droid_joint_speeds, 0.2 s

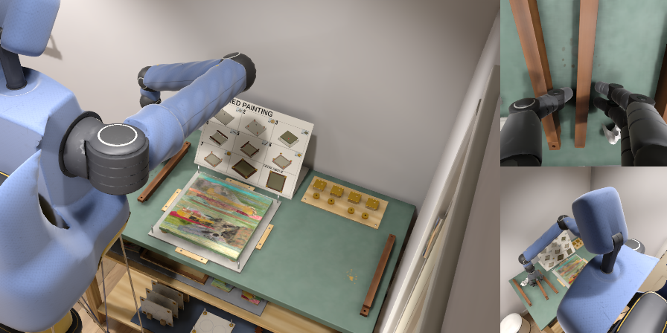R joints 82 6 -116 86 -63 -6 88, 696 109 32, -1 0 -100, 12 99 0, 38, tips 0 -31 176, 15 29 178, -15 29 178. Torso joints 929. Base. Camera -646 -861 1571, 66 28 -70, 43 -90 5

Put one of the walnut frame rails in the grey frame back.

[-0.01, 0.00, 0.00, -0.01, 0.01, -0.01, -0.01, 0.75, 0.000, 0.000, 0.000, 0.000, 0.000, 0.000, 0.000, 0.000, 0.000, 0.000, 0.000, 0.000, 0.00]
